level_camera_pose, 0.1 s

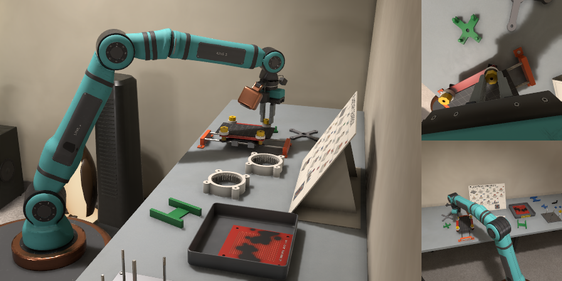R 220 596 1815, 0 100 0, 86 0 -52, 24. Base. Camera 687, 1 35 94, 100 -2 0
R555649704500600500586500448024 B500500500

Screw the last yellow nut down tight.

R555649704499600500553500415018
